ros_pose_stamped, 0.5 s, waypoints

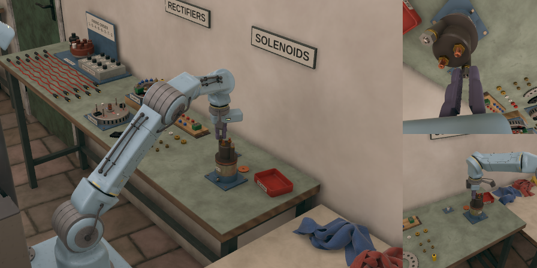R 651 121 163, 0 -1 -100, -90 43 0, 11. Camera -399 -1164 1080, 53 70 -48, 79 -61 -1
pose: {position: {x: 0.6515, y: 0.1209, z: 0.1630}, orientation: {x: 0.535, y: -0.845, z: 0.003, w: 0.004}}
gripper: {position: 0.0110}

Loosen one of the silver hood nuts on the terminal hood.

pose: {position: {x: 0.6527, y: 0.1164, z: 0.1642}, orientation: {x: 0.884, y: -0.467, z: 0.001, w: 0.000}}
gripper: {position: 0.0000}
